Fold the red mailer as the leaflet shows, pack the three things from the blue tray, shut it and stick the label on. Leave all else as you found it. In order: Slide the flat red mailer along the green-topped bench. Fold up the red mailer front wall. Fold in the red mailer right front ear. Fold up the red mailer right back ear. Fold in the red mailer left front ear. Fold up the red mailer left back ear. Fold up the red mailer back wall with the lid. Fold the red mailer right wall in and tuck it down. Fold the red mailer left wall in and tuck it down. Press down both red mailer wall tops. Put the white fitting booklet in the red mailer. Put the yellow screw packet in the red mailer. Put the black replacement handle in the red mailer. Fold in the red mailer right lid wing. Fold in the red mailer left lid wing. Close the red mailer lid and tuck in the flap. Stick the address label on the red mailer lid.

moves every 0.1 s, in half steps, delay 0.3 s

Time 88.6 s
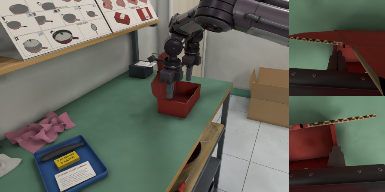C526 R549608508494600504552500585000e623518520 L522608463495600503552500585001e544515392

R500508492500494500500e484502488 L513506494500494500500
R496514487500488500500e481502485 L522514490500488500500
R497514490 L518516489
R501512496 L507512494500496500500
R502514499 L502510499
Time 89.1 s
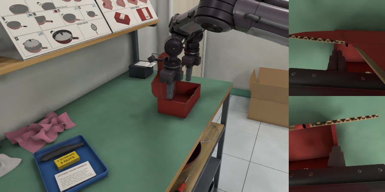C526 R549609507494600504550500586000e622517520 L522608463495600503551500586001e544515391

R502518499 L502514499500500500500
R502522499 L502518499
R504526499 L501520498
L501522498
hold
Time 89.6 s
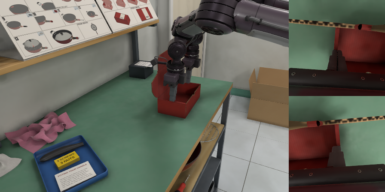C526 R548610506493600504547500588000e621518519 L524610461494600504547500588001e543516390

hold
R504518499 L501514498
R502484499499498498500 L501482498
R502452499 L501450498
R503448497 L502448499
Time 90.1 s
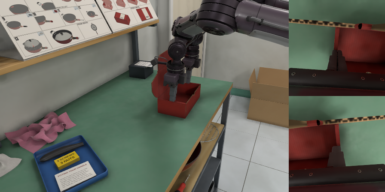C526 R548611506493600504547500588000e621518519 L524610461494600504547500588001e543516391

L507472496
hold
hold
hold
hold
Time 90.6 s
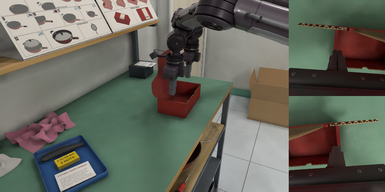C526 R548603506494600504547499589000e622515519 L524603461494600503547500588001e544513389

R502498499 L502500499
R502498499 L502500499
hold
hold
R540490518 L493480467491504505500e508478498
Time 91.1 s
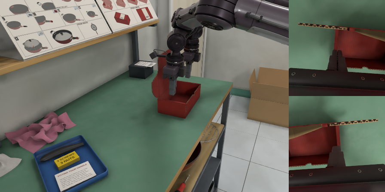C526 R548603506494600504547499588000e622515519 L524603462494600503547500588001e544513389

R579478536 L483460434482508509500
R595472542e581482550 L485450425480510512500
R591476541501498502500e580484542 L484452423479510512500e519452486
R574480535499488504500 L480454422479510512500e524448489
R560484527497474511500 L478454423479510512500e526450490
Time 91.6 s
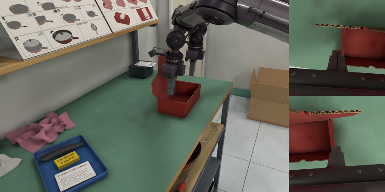C526 R558601511494600504547499588000e635512527 L521598453490599495550509586001e546506385

R554486522498468513500 L478456423479508512500e528452490
R554484522498468513500 L482458430480508512500e531456493
R555484524498470515500 L489472455e520474498
R555484524498470515500 L498490484496502501500
R554484522498470513500
